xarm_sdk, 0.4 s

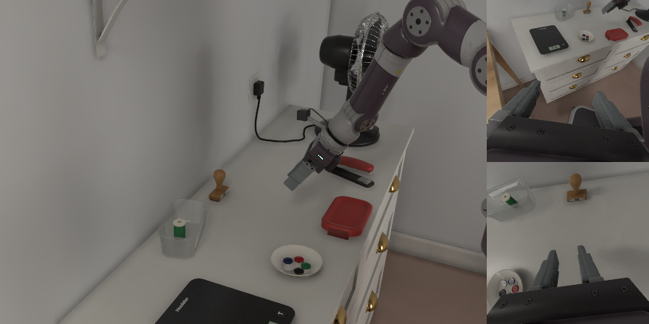R 264 -638 107, 49 -32 -81, -60 -80 -4, 36. L 325 31 227, 17 -76 -63, -98 -19 -3, 94. Camera 818 390 733, -34 -82 -45, -93 36 4
right.set_servo_cartesian([264.0, -637.8, 106.9, -176.9, -35.5, -38.8])
right.set_gripper_position(322)
left.set_servo_cartesian([325.0, 30.9, 226.6, -177.0, -50.6, -81.4])
left.set_gripper_position(850)

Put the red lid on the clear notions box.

right.set_servo_cartesian([163.6, -643.7, 98.7, -176.1, -34.4, -44.3])
left.set_servo_cartesian([324.9, 31.0, 226.7, -177.1, -50.6, -81.3])
